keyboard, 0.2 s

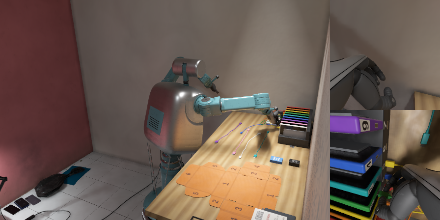R 789 721 1751, 92 6 38, -7 100 1, 7, tips 17 31 107, 18 61 109, 6 45 63. L 390 614 2064, 61 79 8, 13 0 -99, 10, tips 17 -29 106, 17 -65 108, 6 -43 74. Base. Camera 804, -2 34 94, 100 5 0

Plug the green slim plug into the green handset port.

R> w1 l1 thumb 0 2 -2 middle 0 -1 5
